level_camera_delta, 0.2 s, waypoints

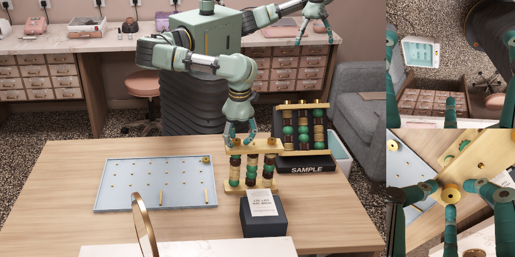R 123 654 941, 0 100 0, 32 0 -95, 40, tips 0 -28 147, 25 14 147, -24 14 146. L 476 519 1477, 0 100 0, -78 0 -62, 142, tips 0 82 147, 71 -41 147, -71 -41 147. Base. Camera 859, -1 54 84, 100 2 0

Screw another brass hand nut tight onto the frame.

R500500500500500500499t500500500i500500500m500500500 L500500500500500500500 B500500500
